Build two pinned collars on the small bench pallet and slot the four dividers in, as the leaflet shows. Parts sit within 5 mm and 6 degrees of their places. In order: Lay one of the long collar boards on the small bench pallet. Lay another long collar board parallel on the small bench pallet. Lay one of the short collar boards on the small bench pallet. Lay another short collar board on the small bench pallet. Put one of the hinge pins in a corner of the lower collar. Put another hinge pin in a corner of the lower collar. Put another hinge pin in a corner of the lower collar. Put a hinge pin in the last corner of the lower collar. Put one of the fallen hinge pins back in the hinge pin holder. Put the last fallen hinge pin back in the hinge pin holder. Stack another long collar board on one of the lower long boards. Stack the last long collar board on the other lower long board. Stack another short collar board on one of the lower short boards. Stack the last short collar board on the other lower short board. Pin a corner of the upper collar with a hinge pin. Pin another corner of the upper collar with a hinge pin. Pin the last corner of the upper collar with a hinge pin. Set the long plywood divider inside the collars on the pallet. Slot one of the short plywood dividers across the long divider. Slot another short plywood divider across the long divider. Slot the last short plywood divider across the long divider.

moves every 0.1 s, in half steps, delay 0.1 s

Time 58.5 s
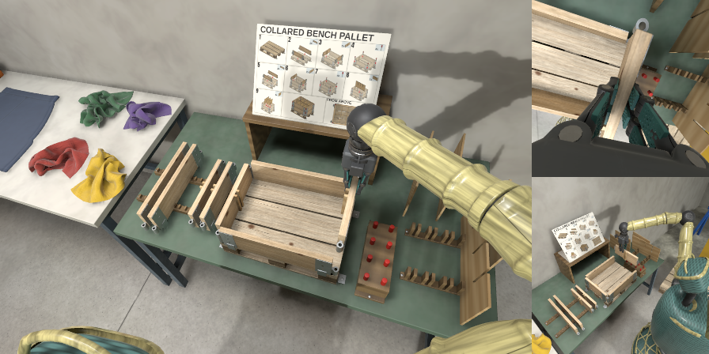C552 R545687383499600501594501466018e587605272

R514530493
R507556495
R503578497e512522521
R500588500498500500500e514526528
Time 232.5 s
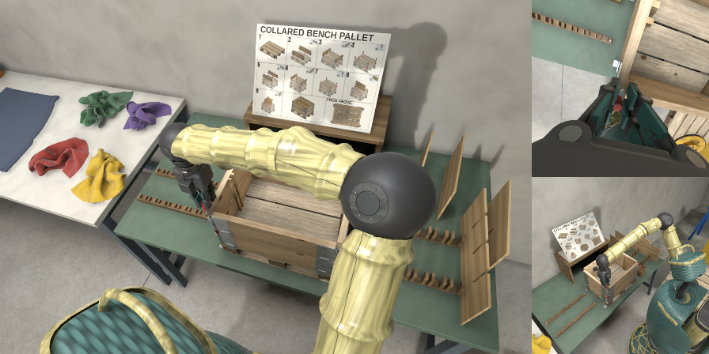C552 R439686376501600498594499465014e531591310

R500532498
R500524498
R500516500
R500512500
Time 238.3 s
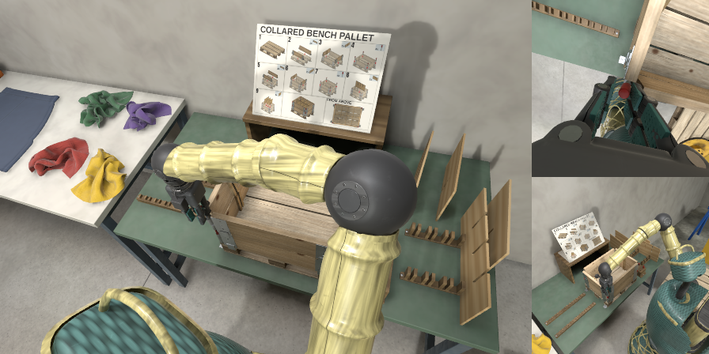C552 R431693370500600500594500465025e526590311

R507476506
R519476515
R530486523e523506499
R529494525e524510503
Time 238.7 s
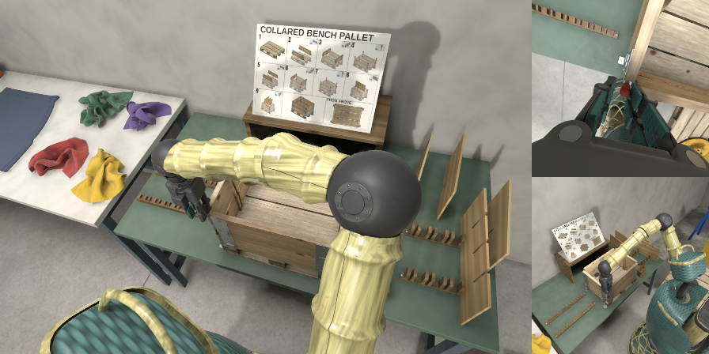C552 R434689372500600500594500465025e529590310

R524498520e518508502
R514498511e510504500
R507498506
hold
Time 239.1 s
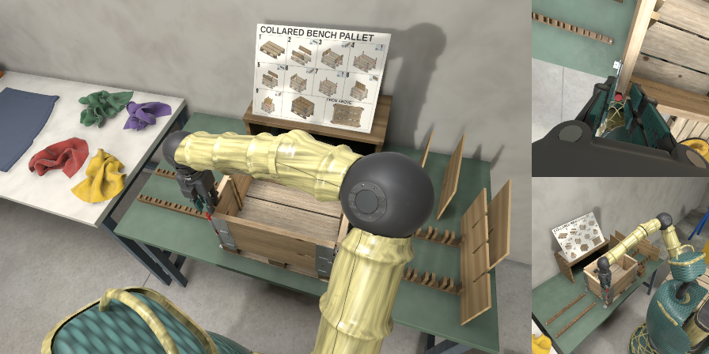C552 R439689376500600500594500465025e531591310

R502500500
hold
hold
R498500500
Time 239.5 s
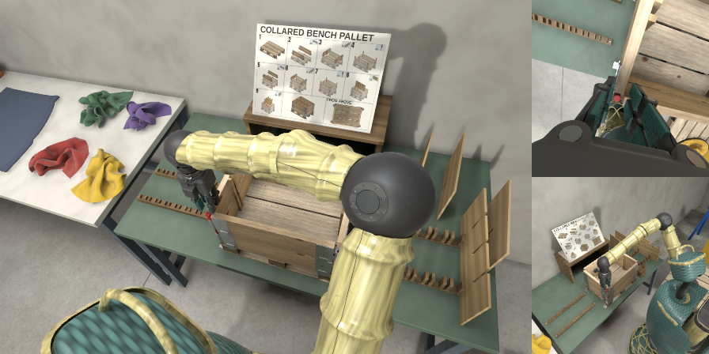C552 R439689376500600500594500465025e531591310

hold
R498496500
R500486500
R500472500
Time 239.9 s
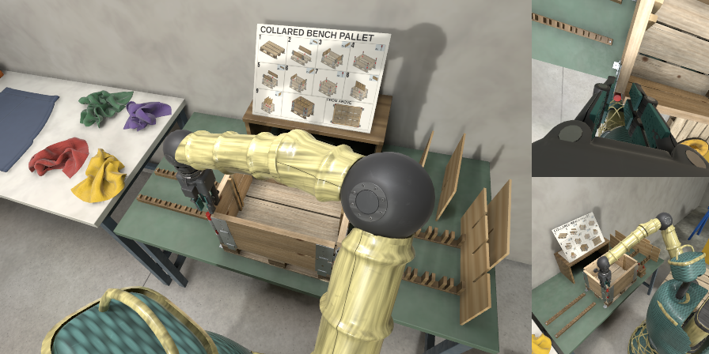C552 R439687376500600500594500465025e531591310

R506450499e510490484
R517438498500500500507e520488476
R542452495e537492471
R567476493e556500468
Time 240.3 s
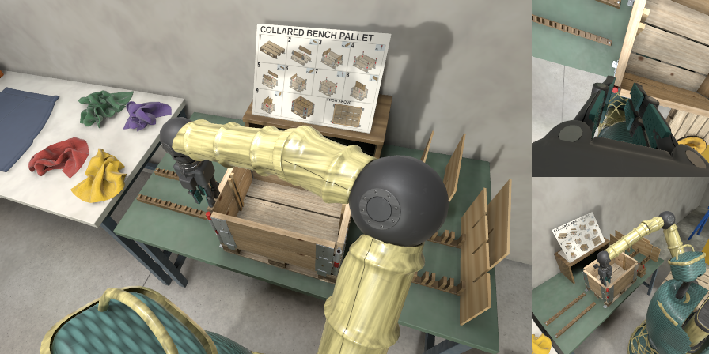C552 R443677376500600500594500465032e536589305

R592498492e571506465
R607508491e581512461
R611512488e585516458
R611512488e584518455
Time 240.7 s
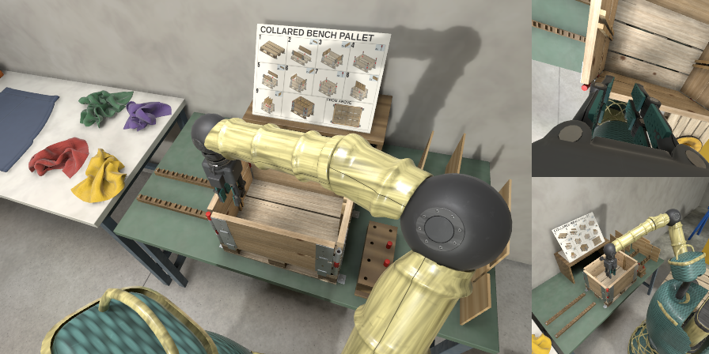C552 R465677374500600500594500465032e553591297

R611512488e580520452
R611512488e578524452
R613512489e577526450
R613512489e573528449
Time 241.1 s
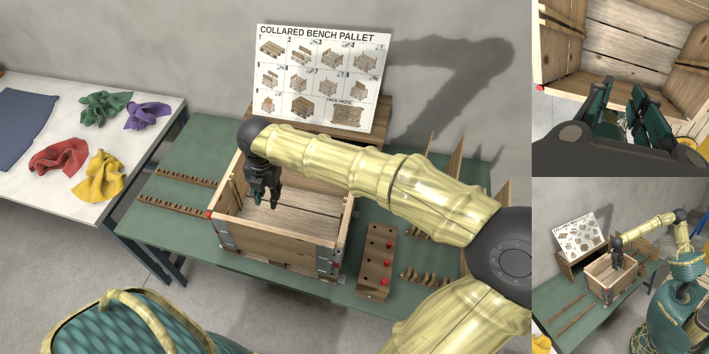C552 R489680371499600500594501465032e570597286

R611512488e569530448
R611512488e565532447
R611512488e563532447
R611514490e559534448
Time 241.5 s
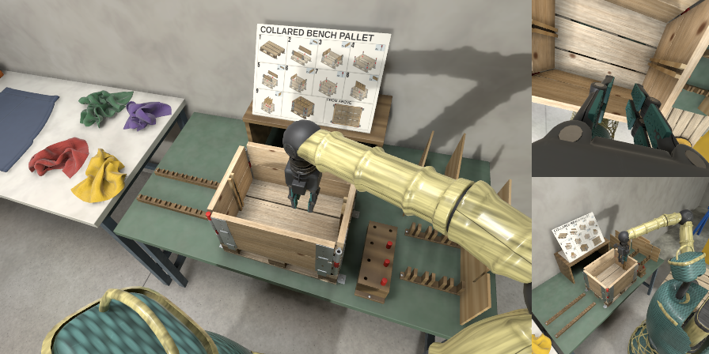C552 R513683369499600500594501465032e586604275

R609512490e555536449
R611512490e553538448
R611512490e548538449
R611516490e546540451
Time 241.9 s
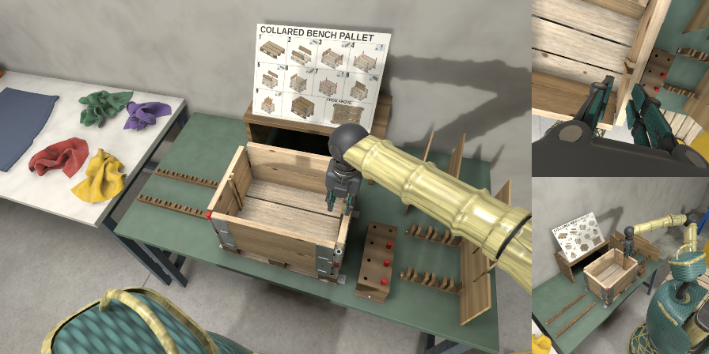C552 R537686367499600500594501465032e597612264

R605530491e545542457
R596548491e541544464
R579572493e536546477
R562588496e532546487
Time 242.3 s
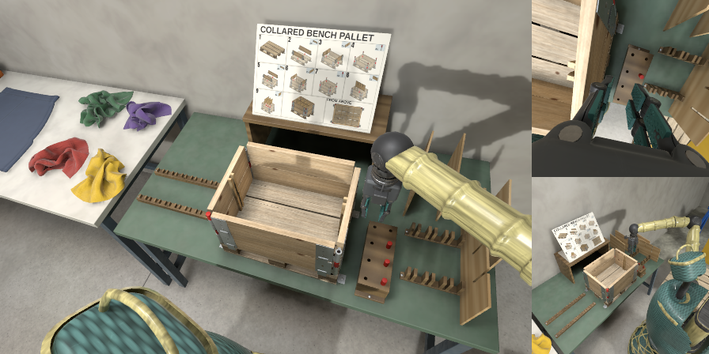C552 R558696365499600500594501465032e607622256

R555598494e530546492
R550598495e528544494
R544588496e524540495
R536574496
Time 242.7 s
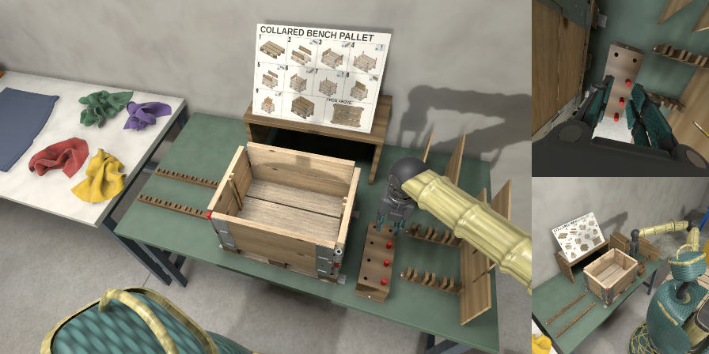C552 R569717364500600500594500465032e613632255

R521552499
R510536500
R504520501
R502510500
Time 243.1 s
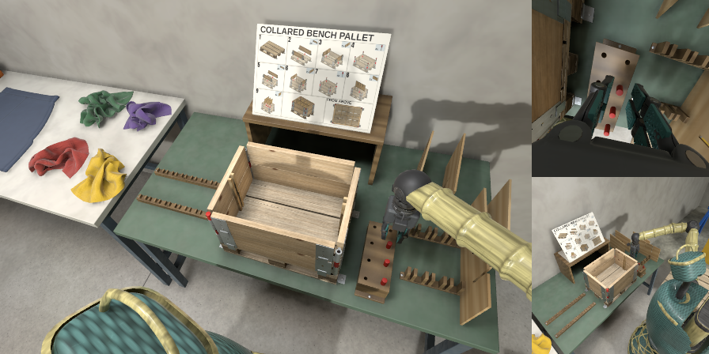C552 R573725364500600500594500465032e614635256

hold
hold
R498498500
hold
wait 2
